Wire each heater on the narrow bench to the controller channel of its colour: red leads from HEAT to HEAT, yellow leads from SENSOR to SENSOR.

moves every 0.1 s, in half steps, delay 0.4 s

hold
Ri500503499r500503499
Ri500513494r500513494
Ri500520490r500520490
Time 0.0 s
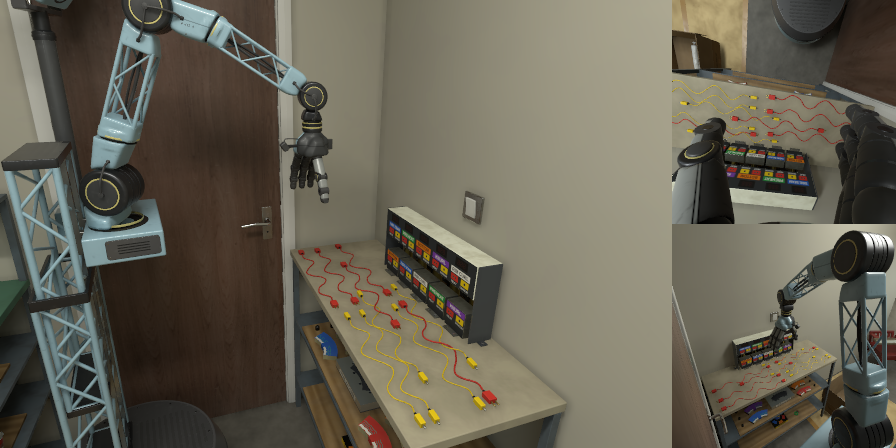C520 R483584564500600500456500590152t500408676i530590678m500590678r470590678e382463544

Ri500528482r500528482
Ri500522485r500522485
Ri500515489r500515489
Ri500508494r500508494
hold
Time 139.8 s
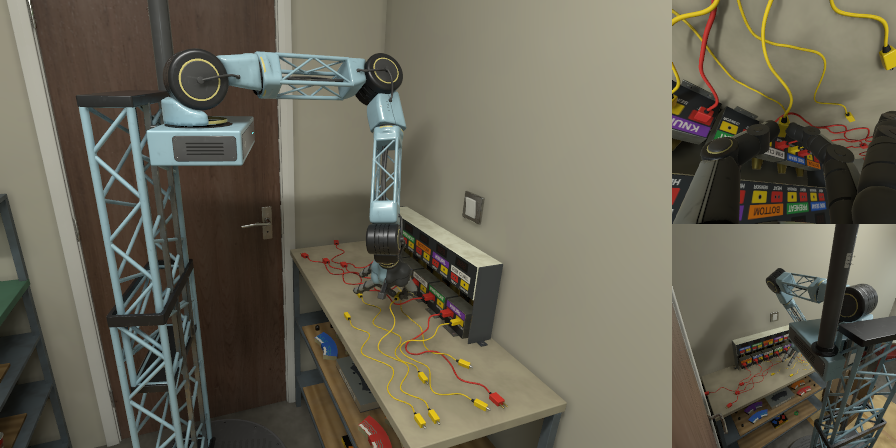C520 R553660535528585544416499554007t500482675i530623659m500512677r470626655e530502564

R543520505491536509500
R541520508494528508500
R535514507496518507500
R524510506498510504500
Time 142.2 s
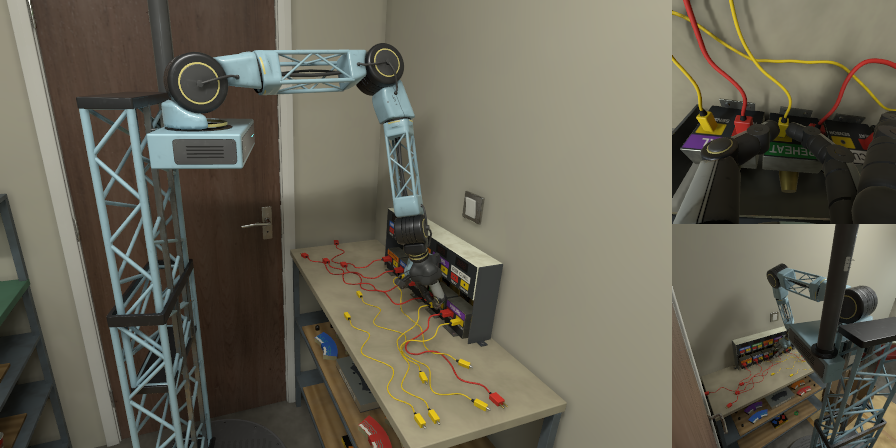C520 R580668540534593516458500591007t500482675i530623659m500512676r470626655e530497562

hold
hold
R512502504
R505500503
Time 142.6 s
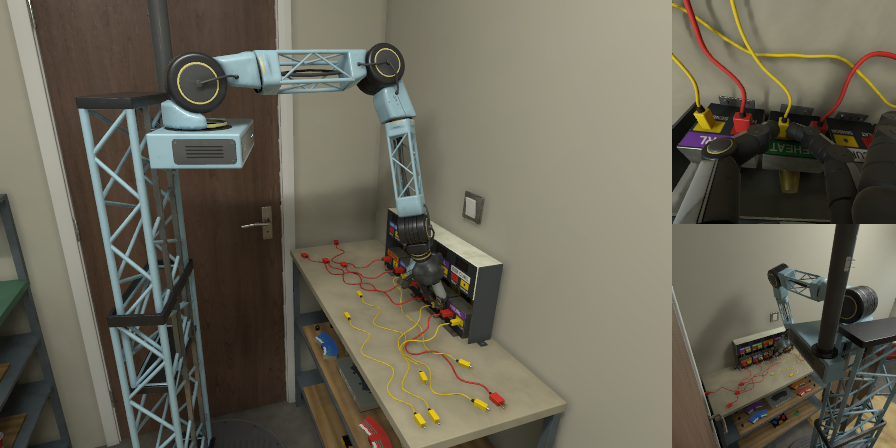C520 R582668541533593515458500591007t500482675i530623659m500512676r470626655e531497561

R500500500
R496500498
R496500500
R494500499
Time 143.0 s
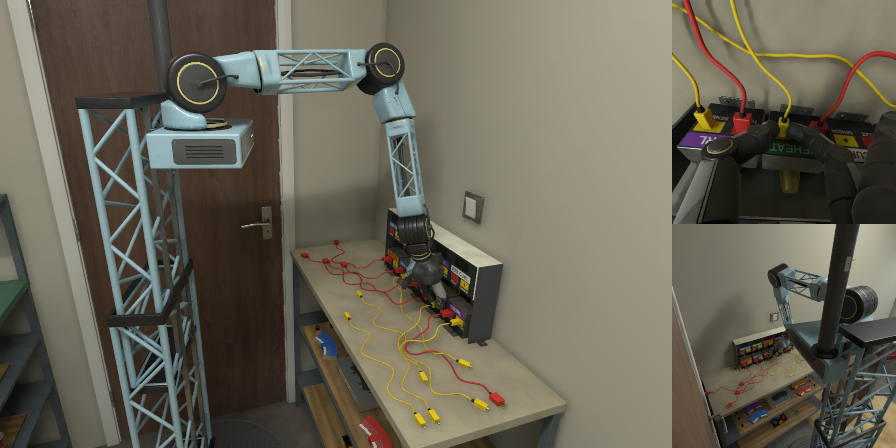C520 R582668541534593516458500591007t500482675i530623659m500512676r470626655e531497561

hold
hold
Rt500493500i500505495m500506499
Rt500489500
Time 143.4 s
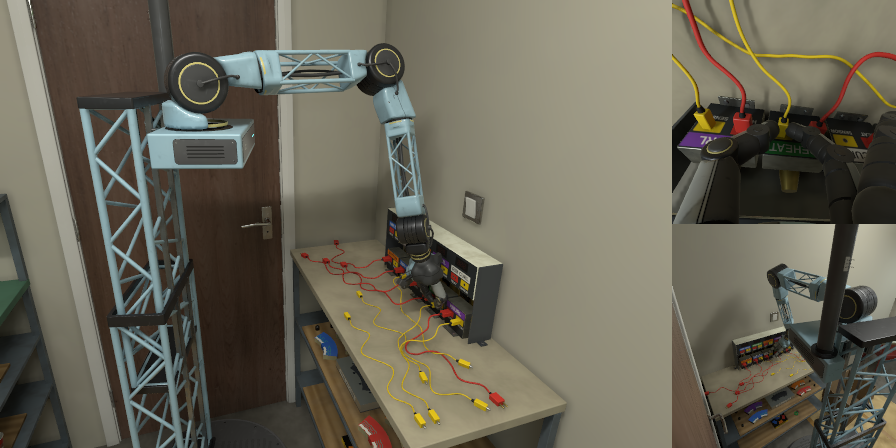C520 R581668541534593516458500591007t500482675i530623658m500512676r470626655e530497562

Rt500487500m500507499
R498500499t500492500m500507499
Rt500500501m500506501
Rt500504500m500503502
Rt500505501
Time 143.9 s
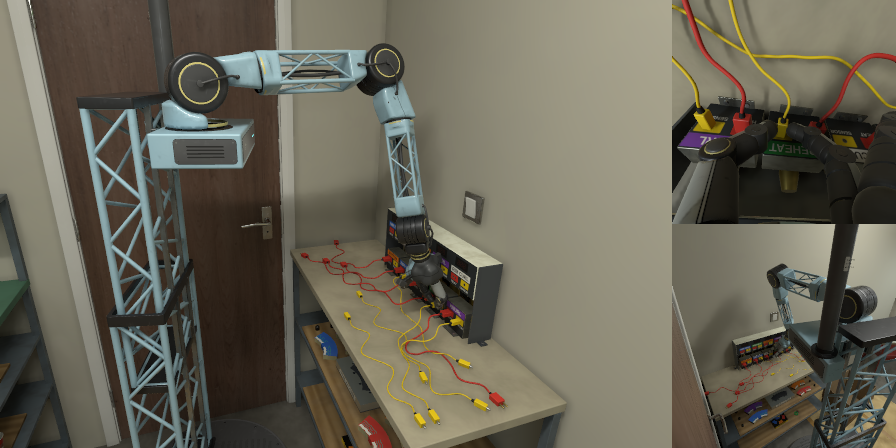C520 R581668541534593516458500591017t500476675i530624657m500516675r470626655e530497562

Rm500499502
Rm500497502
Rt500501500m500496502
hold
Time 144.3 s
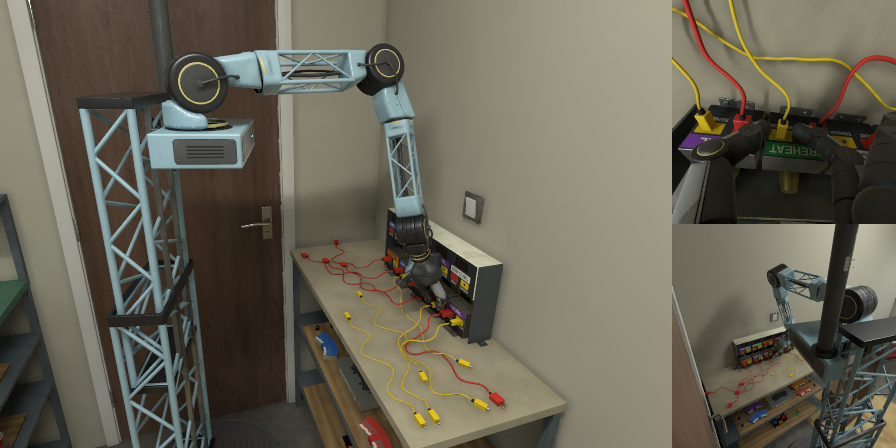C520 R581668541534593516458500591026t500473675i530625657m500521676r470626655e530497562

Rm500500499
R498498499t500502500i500501499m500503499r500499502
R490492497
R480486494t500501500
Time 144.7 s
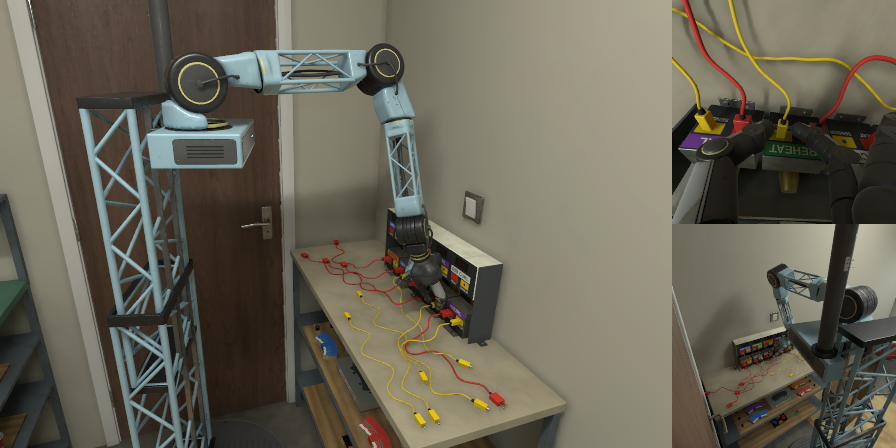C520 R581668541534593516458500591021t500475676i530625657m500519679r470626655e530497562

R464482490500494500500
R451480485500488500500
R438484481500480500500
R429488480500472500500
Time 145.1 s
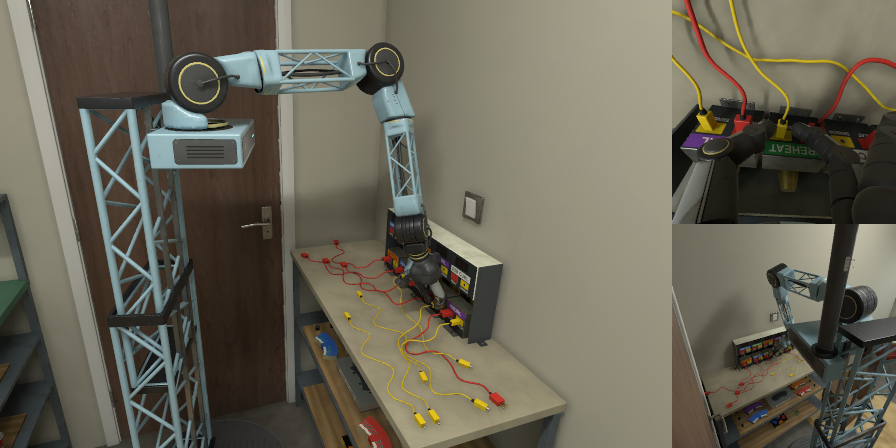C520 R579667540534593516458500591021t500476676i530624658m500521678r470625657e530495563

R426490481500462500500
R426492481500454500500
R427496480500450500500
R426498481501448503500
